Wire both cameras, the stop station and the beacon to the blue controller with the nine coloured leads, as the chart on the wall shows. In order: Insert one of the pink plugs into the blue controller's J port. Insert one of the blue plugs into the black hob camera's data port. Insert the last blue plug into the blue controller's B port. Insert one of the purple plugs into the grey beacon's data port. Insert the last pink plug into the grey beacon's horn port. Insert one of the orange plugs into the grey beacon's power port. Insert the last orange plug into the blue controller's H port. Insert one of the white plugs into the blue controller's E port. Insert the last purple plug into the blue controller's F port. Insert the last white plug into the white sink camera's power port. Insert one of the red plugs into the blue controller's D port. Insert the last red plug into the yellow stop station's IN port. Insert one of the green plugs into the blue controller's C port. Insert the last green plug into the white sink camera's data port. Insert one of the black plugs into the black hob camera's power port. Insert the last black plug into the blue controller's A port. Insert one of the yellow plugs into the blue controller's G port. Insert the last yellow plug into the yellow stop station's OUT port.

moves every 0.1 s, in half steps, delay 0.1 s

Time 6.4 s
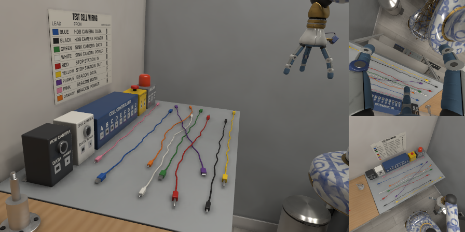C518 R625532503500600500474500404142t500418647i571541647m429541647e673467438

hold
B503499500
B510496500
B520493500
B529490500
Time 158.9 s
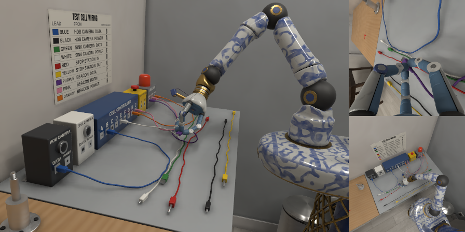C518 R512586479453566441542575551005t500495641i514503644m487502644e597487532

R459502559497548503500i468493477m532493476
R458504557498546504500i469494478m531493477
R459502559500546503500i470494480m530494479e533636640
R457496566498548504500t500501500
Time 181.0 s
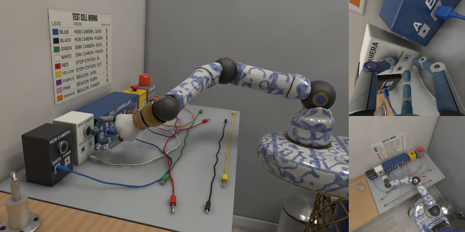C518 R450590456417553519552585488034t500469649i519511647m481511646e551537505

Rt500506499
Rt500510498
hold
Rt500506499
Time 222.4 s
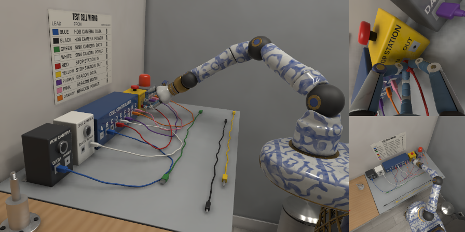C518 R474594574421558519556582486005t500494640i512505644m487505644e589517537

R486504502t500514490
R484504504t500515490
R484504504
hold
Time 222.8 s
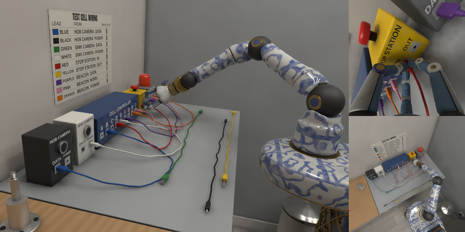C518 R474594574421558519556581486005t500495640i512505644m487505644e589517537

hold
R494502503
R503502500t500511492i475487482m525487482
R503500500t500504497i491496495m509496495
Rt500500499i500501500m500501500
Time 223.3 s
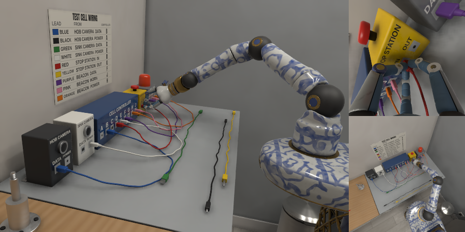C518 R475594574421558519556582486006t500493641i512504644m487504644e590517538

R503494500i500501500m500501500
R509488498
R519482497t500499500i499500499m501500499
R527476494t500496501i502502500m498502500
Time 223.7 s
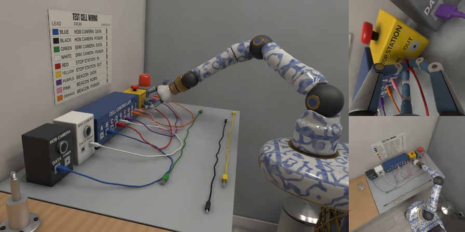C518 R476592573421558519556582486009t500494640i514505644m485505644e592514538

R533476492i503502500
R530478491t500491503i505504501m496504501
R519488497t500490505i505504502m496504502
R506496497t500489505i504504502
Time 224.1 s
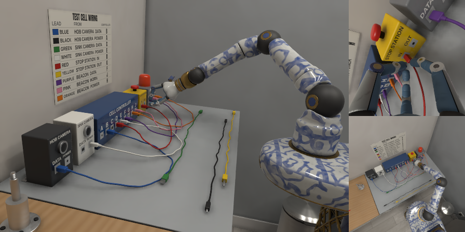C518 R482587572421558520556582486020t500485643i517509645m482509645e599510538

Rt500492503m497503501
Rm498502501
R503498500500502500500t500496501i503502501m497502501
R520490504500512500500t500495500i505503500m496503500
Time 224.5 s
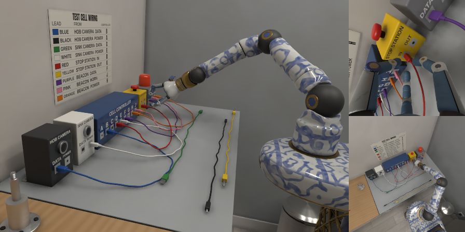C518 R483587572421558520556582486031t500477646i520511646m479511646e599510538

R538484506499524499500i504503500
R556484511500536497500t500497500
R566490516499544496500
R571498519499552496500e508458471
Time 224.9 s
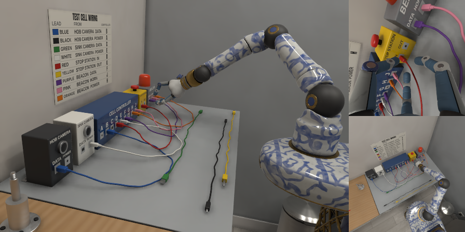C518 R494584575429559538552581472039t500473646i524514646m476514646e605502536

R573502520499556496500
R573504520499558496500
R574506522496558496500
R574506525496558496500
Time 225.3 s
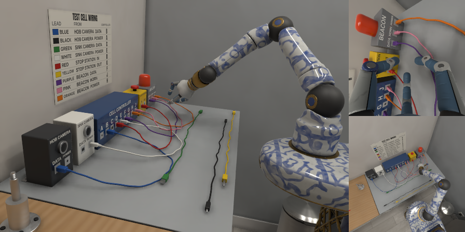C518 R508585579447560560539580454040t500473646i524514646m476514646e604497531

R573506523497558497500
R574508525497560497500
R571508525496560496500
R572510526496558496500
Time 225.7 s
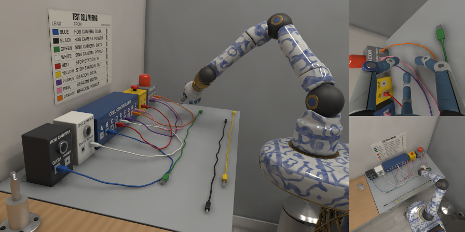C518 R527587586481563575514577438040t500473646i524514646m476514646e600495527

R571512525497558497500
R566516521497554497500e484524515
R556522520496548498500
R542532516497538500500
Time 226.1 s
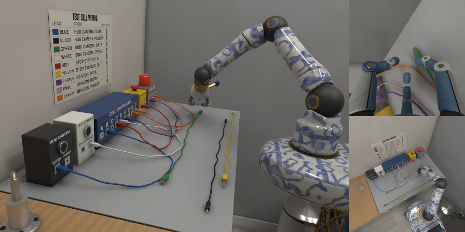C518 R542590590511565575490576435040t500473646i524514646m476514646e598499530

R526536511499526499500
R513524505501514499500
hold
R501500499500500500500
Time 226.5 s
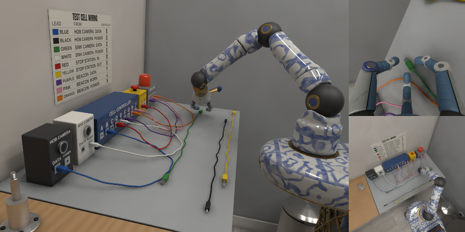C518 R546595591520565573482576437040t500473646i524514646m476514646e595503532

hold
R499500501t500502500i498499500m501499500
R492506512500496500500t500504500i496498500m503498500
R486516521500494500500t500504500
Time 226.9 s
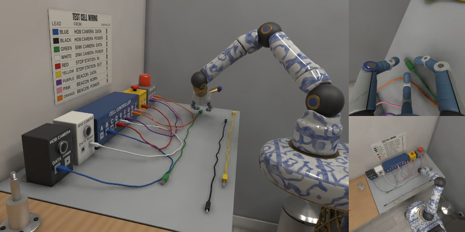C518 R546595592520566573483576437038t500473646i523514646m476514646e595503532

R488522519500494500500t500503500i497498500m503498500
R491522514500494500500t500503499i496497498m504498499
R495518507t500510496i487492494m513493494
R500516503t500501500i498499500m501499500
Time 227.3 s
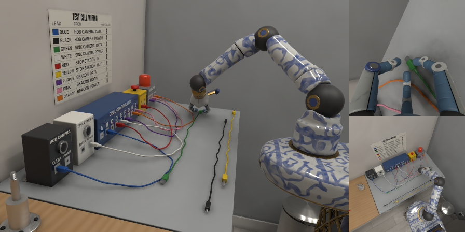C518 R543600596517566573485575436029t500478646i519511646m480511646e593507534

R500514500t500506498i492496497m507496497
R500514500t500495502i506504503m495503503
R500510500t500496502i506504503m495504503
Ri508506503
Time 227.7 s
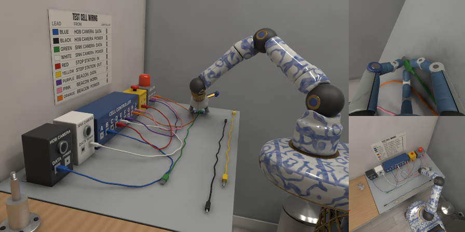C518 R543603596517566574486576436020t500481645i515507644m484507644e593509535

Ri507506503m494506504
Rt500502500i503504502m498504502
Rt500505498i496500499m503500499
R500506500t500511496i487495495m512495495
Rt500516492i480491489m519491489
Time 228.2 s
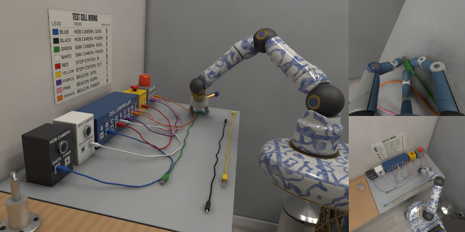C518 R543603596517566574486576436018t500483645i515507644m485506644e592509535

Rt500512494i483492491m516493491
R500502500t500492504i504506504m496506504
Rt500491505i501505502m499505502
R500502500t500499501i492500497m508500497
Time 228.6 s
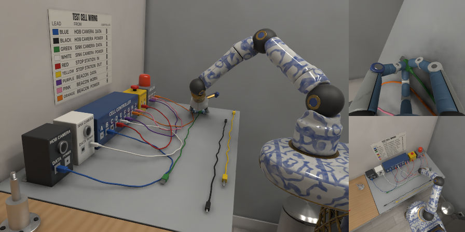C518 R543603596517565574485576436013t500487643i514504644m486504644e592509535

Rt500511494i484494491m516494491
R500506500t500512494i485495492m516495492
Rt500506498i486496494m514497494
Rt500503499i488498494m512498494
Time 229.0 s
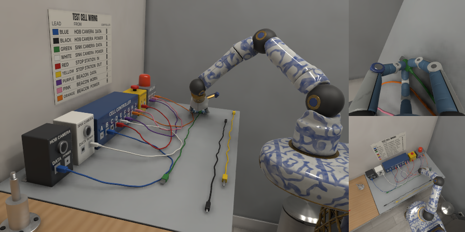C518 R543604596517565574485576436010t500489643i513503644m487503644e592509535

Rt500505498i484496492m516496492
R501506501t500515491i473490482m526490482
Rt500520487i468487475m532487475
hold
R500504500i468488475
R500500500
R500496500
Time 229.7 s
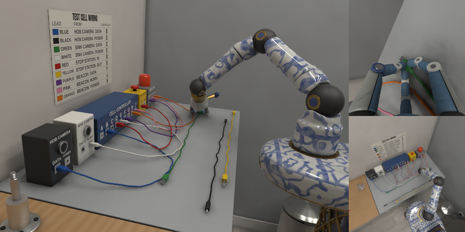C518 R543604596517565574485576437008t500491642i513502643m487502643e592509535

R500492500
R500488500
R500482500t500516489i467488473m532488474
R500476500
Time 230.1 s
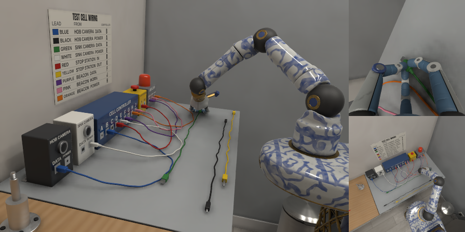C518 R543602596517565574486576436006t500493641i513503643m487502643e593508534

R500468500
R500460500
R501462501
R501468501t500515490m533489474e513486496
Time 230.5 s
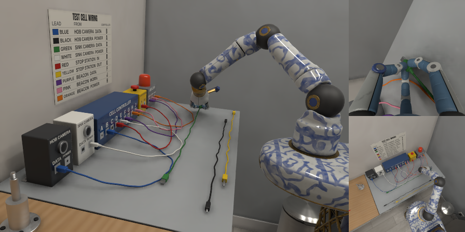C518 R543594596517566574485575436006t500493641i513503643m487502643e595503532

R500482500
hold
Ri466489473
hold
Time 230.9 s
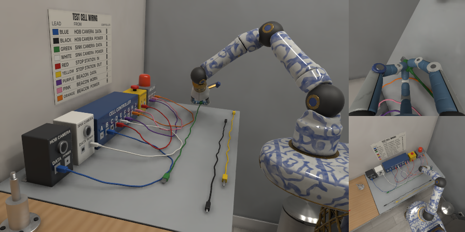C518 R543591596517566574486575436006t500493641i513503643m488503643e596502532

R499498499500498500500
R493488490500490500500
R486476475500482500500t500514491
R474474453503472500500m534489473
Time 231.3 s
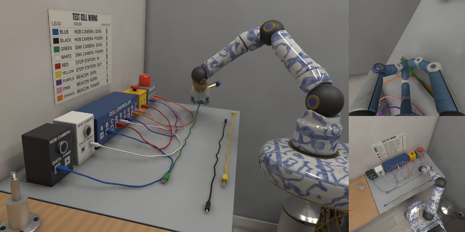C518 R542590594513566574489575435006t500493641i513503643m487503643e597501531

R461476436503464500500i466489472
R451486420501462499500
R446494411500464500500e497480476
R442498410501464501500i465489472e492486480
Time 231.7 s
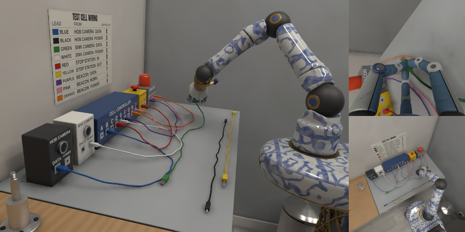C518 R533586579494564577506577436006t500493641i513503643m488503643e598494525

R442498410501464501500t500513492e490488480
R443498408503464500500e487490480
R443500408503462500500i465489471m534489472e484494482
R443502411501462501500e484496485
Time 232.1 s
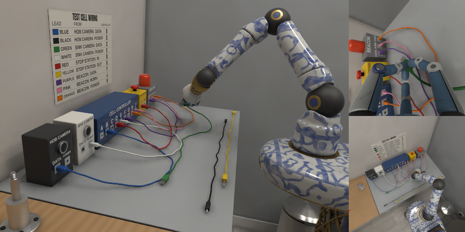C518 R518585557471562573524578443006t500493641i513503643m488503643e595491520

R442502410501464501500m535489472e482500486
R442500410501464501500t500512492e481502488
R442500410501464501500e479504489
R443502411501462501500t500512493
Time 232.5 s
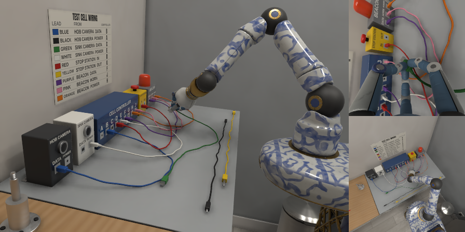C518 R504585537452561563538579452006t500493641i513503643m488503643e590491517

R443504411501462501500
R443502411500464503500i464489470m535490471
R442502410500464503500
R442504410501462504500
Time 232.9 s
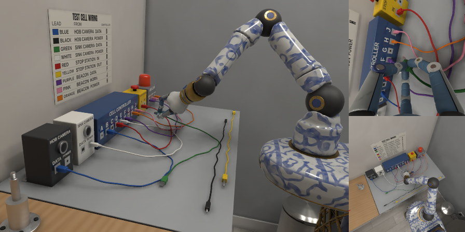C518 R493586520438560550548580463006t500493642i513503643m488503643e586493515

R442504412501462504500t500511493
R443508422500464503500e470528503
R442510434501468501500e470532506
R447518454500474503500i463490469m536489470
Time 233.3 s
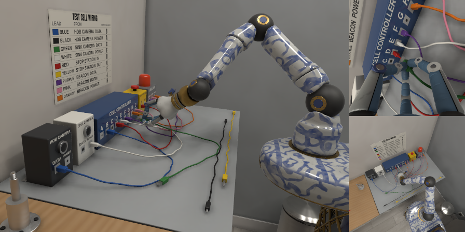C518 R478588500425559531555581480006t500493642i513503643m488503643e577499514

R452522474500478503500
R458522490500482503500t500510494
R465520497500488503500i464490470m536490471
R479512500500492500500
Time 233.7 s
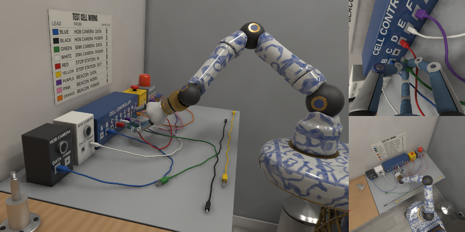C518 R469592495421558521556582487006t500492642i513503643m488503643e573505515

Rm536490470
hold
R501500501i463490469
hold
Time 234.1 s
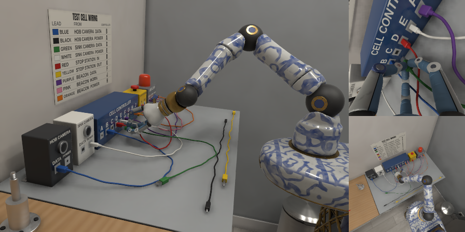C518 R467593495421558519557582488006t500492642i513503643m488503643e572507515

Rt500509495
R493500501i464491470
R480502499501502501500
R472504499i463491469
R470506500501500501500t500519487i467486474m532486475
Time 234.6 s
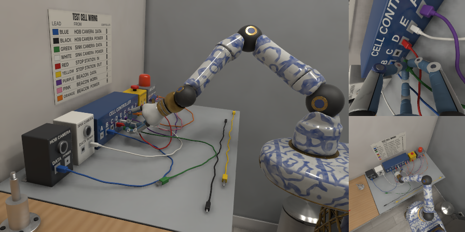C518 R465594495421557520556582488007t500492642i513503643m488503643e570509514

R473504500
R477502502
R483500502m533486474
R487498504
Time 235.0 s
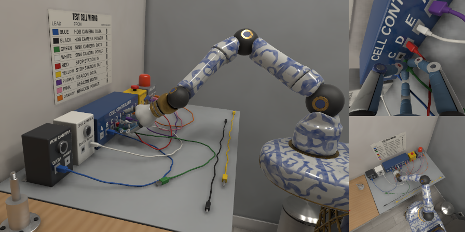C518 R459594495420557520556582488006t500493642i513503644m487503643e567511513

R490500504
R491500502
R493502504
R494502503
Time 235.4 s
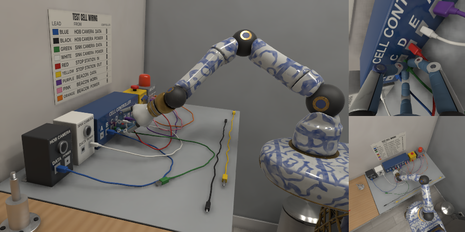C518 R457594496420557520556582488006t500494641i513503644m488503644e567512513

hold
hold
R493500504
R490500504
R489500502
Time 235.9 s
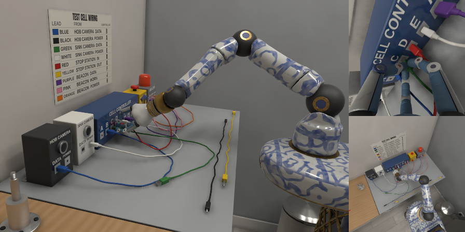C518 R457594496420557520556582488006t500494641i513503644m488503644e567512512

R490500504
R487500504
R487500504
R486504505
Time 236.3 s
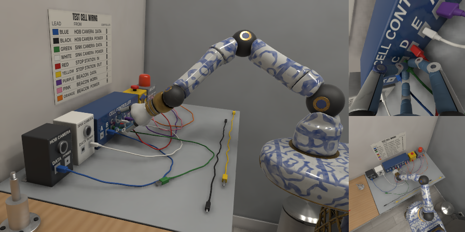C518 R456594496420557520556582488005t500495641i513504644m488504644e566512512

R486506505
R484506506
R486504505
hold
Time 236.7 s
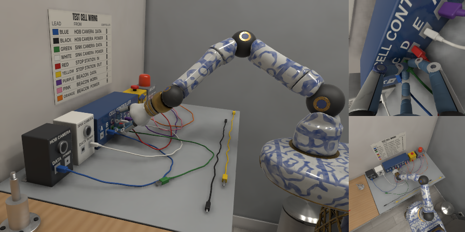C518 R455594496420557520556582488005t500495641i513504644m488504644e565513512

hold
R497502503
R503500500
R503500500t500510494i474489483m525489483
Rt500497502i490498496m509498496
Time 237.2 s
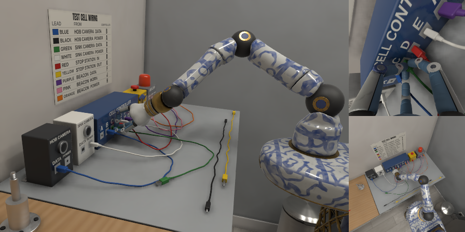C518 R455594496420557520556582488005t500495641i513503644m488503644e566512512

Rt500487505i503505502m497506502
Rt500485505i505507502m495507502
Rt500485505i505508502m495508503
Rt500494502i505507502
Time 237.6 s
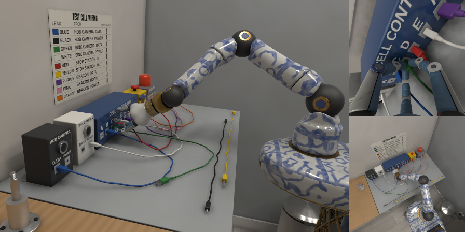C518 R455594496420557520555582488015t500485645i514505645m485506645e566512512

R504498499i505507502m496506502
R510492499t500494501i508509502m494506501
R519484497t500492501i510509501m491506501
R527476494t500495500i510507501
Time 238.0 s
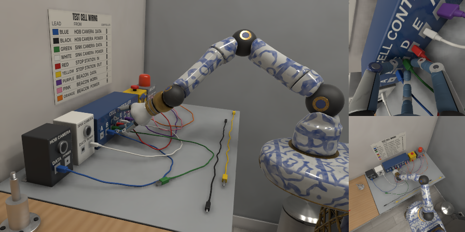C518 R457593496420557520556582488028t500478647i518512647m482513647e567510512

R531476493t500499500m493502500
R530478494i502499500m499499500
R519486494i497496500m503497499
Ri496495499m504497499
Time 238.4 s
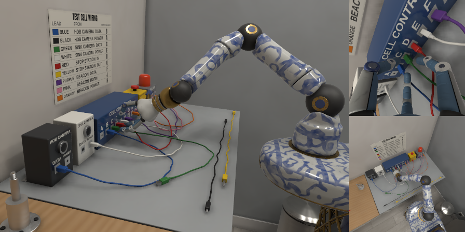C518 R463588495420557520555582488041t500475647i526517647m475515647e572504512

hold
hold
R515490487500492500500t500497500i502501500m498501500
R528482469499484499500
